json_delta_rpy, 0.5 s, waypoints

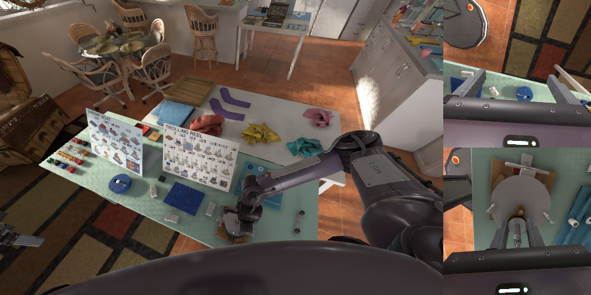R 266 -123 114, 1 -1 -100, 97 -25 1, 31. L 278 534 356, 0 0 -100, 34 94 0, 110. Base. Camera 128 -9 851, 60 -9 -79, -15 -99 0

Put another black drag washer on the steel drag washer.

{"right": {"position": {"x": 0.6, "y": 0.0, "z": -0.2}, "rotation": {"roll": 0.1, "pitch": 0.0, "yaw": 0.0}, "grip": 0.38}, "left": {"position": {"x": -0.3, "y": 0.0, "z": 0.1}}}
